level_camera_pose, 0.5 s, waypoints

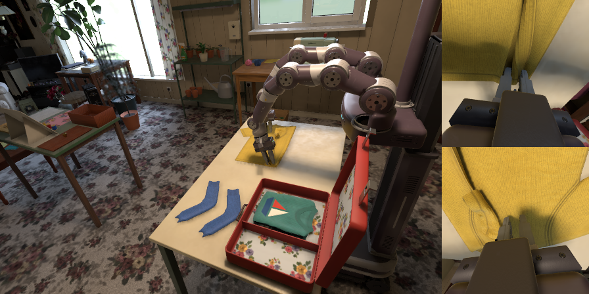R 207 745 1301, 12 99 -4, -93 13 34, 18. L 166 749 995, 28 95 -16, 89 -32 -32, 18. Base. Camera 770, -6 54 84, 99 11 0
R552686575512599496407513534018 L542687499528595484589468468018 B500500500

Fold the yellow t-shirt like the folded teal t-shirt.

R547682577503600499406503534018 L537683500519597489592478467018
